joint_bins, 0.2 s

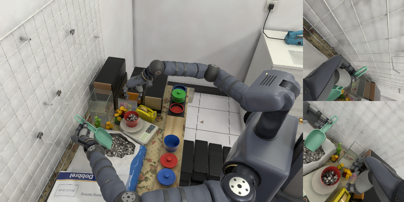R joints 86 32 -72 81 67 -68 27, 677 -113 188, 4 4 -100, 93 37 5, 45, tips 15 17 125, 24 76 125, 6 76 125, -10 40 66, -21 39 60. L joints 92 42 -110 76 -158 4 19, 769 168 189, 52 -85 6, -70 -38 61, 0, tips 13 -39 124, 17 -53 125, 4 -51 125, -12 -49 120, -28 -47 108. Torso joints 515. Base. Camera 125 691 1044, 36 -65 -67, -86 -50 3

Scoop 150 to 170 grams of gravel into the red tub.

128 128 128 128 128 128 128 118 128 128 128 128 128 128 128 128 128 128 128 128 128 128 128 112 129 141 126 122 126 122 0 128 128 128 128 128 128 128 128 128 128 128 128 128 128 128 128 128 128 128
